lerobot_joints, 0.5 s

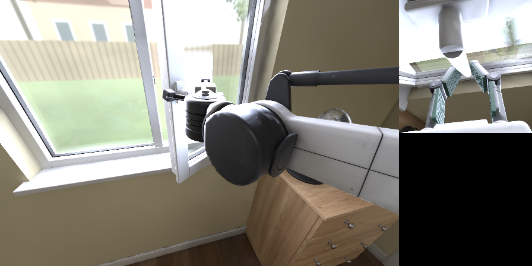R joints -22 -28 99 -89 38 -1, 546 39 1468, 96 -28 -1, 1 0 100, 17. Torso joints 364. Base. Head -14 28. Camera 69 179 1569, 86 -21 -47, -24 -97 0
{"j1.pos": -21.6, "j2.pos": -28.1, "j3.pos": 98.6, "j4.pos": -88.8, "j5.pos": 38.1, "j6.pos": -1.0, "grip.pos": 14, "t1.pos": 364.5, "forward.pos": 0.0, "left.pos": 0.0, "turn_left.pos": 0.0, "pan.pos": -13.9, "tilt.pos": 28.1}

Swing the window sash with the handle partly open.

{"j1.pos": -21.4, "j2.pos": -27.9, "j3.pos": 99.0, "j4.pos": -89.5, "j5.pos": 37.9, "j6.pos": -0.3, "grip.pos": 43, "t1.pos": 364.5, "forward.pos": 0.0, "left.pos": -0.2, "turn_left.pos": 0.0, "pan.pos": -13.8, "tilt.pos": 28.0}
